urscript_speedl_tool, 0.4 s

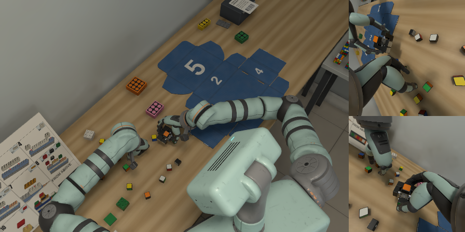R -33 1097 615, -20 96 -22, -74 0 67, 50, tips 7 9 104, 20 70 105, 6 72 105. L -148 1126 555, -40 91 -6, -71 -35 -61, 18, tips 13 -18 105, 13 -60 106, 5 -36 62. Base. Camera 1185, -1 84 54, 100 1 0

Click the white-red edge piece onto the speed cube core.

speedl(in_tool([0.000, 0.000, 0.000, 0.00, 0.00, 0.00]), a=5) # right
rq_move(146) # right
set_thumb([0.000, 0.000, 0.000]) # right
set_index([0.000, 0.000, 0.000]) # right
set_middle([0.000, 0.000, 0.000]) # right
speedl(in_tool([0.065, -0.075, -0.044, 0.22, -0.21, 0.99]), a=5) # left
rq_move(196) # left
set_thumb([0.000, 0.000, 0.000]) # left
set_index([0.000, 0.000, 0.000]) # left
set_middle([0.000, 0.000, 0.000]) # left
set_base([0.000, 0.000, 0.000])
